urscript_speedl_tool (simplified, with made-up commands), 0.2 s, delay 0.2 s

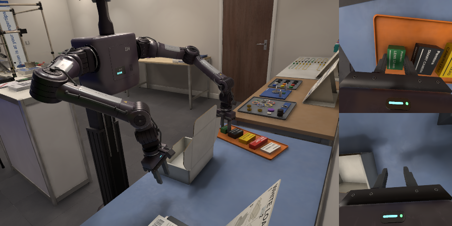R -65 559 725, 19 97 12, -55 21 -81, 40. L 301 647 1267, 0 100 0, 62 0 -79, 39. Base. Camera 675, -3 38 93, 100 7 0

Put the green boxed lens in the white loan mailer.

right: speedl(in_tool([0.000, 0.000, 0.000, 0.00, 0.00, 0.00]), a=5)
right: rq_move(162)
left: speedl(in_tool([-0.010, 0.001, -0.139, 0.01, -0.01, 0.09]), a=5)
left: rq_move(184)
set_base([0.000, 0.000, 0.00])
